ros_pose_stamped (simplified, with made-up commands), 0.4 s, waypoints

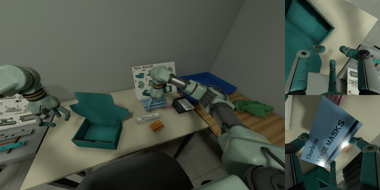R 537 -226 932, 1 0 -100, -100 -3 -1, 108, tips 0 -74 146, 46 29 147, -49 30 148. L 488 309 1011, 0 0 -100, -82 58 0, 44, tips 0 30 146, 26 -15 147, -26 -15 146. Base. Camera 109 -21 1411, 74 -19 -65, -25 -97 0
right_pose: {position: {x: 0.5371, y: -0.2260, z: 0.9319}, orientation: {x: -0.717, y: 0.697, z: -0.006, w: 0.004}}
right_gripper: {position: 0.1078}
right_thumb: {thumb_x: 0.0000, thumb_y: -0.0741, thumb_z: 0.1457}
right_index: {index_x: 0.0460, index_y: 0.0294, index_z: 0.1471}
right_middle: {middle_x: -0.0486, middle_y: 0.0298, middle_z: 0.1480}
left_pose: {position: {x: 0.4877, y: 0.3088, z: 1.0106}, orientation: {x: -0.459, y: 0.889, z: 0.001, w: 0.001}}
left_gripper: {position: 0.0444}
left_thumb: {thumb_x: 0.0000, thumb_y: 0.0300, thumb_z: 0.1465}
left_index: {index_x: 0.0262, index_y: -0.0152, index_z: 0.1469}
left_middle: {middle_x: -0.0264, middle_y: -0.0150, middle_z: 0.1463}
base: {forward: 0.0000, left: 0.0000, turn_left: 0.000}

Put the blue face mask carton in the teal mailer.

right_pose: {position: {x: 0.3926, y: -0.1722, z: 1.0039}, orientation: {x: -0.679, y: 0.734, z: 0.000, w: 0.001}}
right_gripper: {position: 0.0923}
right_thumb: {thumb_x: 0.0000, thumb_y: -0.0530, thumb_z: 0.1483}
right_index: {index_x: 0.0439, index_y: 0.0141, index_z: 0.1461}
right_middle: {middle_x: -0.0492, middle_y: 0.0183, middle_z: 0.1479}
left_pose: {position: {x: 0.4878, y: 0.3088, z: 1.0105}, orientation: {x: -0.459, y: 0.889, z: 0.001, w: 0.001}}
left_gripper: {position: 0.0447}
left_thumb: {thumb_x: 0.0000, thumb_y: 0.0300, thumb_z: 0.1464}
left_index: {index_x: 0.0261, index_y: -0.0151, index_z: 0.1469}
left_middle: {middle_x: -0.0265, middle_y: -0.0151, middle_z: 0.1463}
base: {forward: 0.0000, left: -0.0001, turn_left: 0.000}
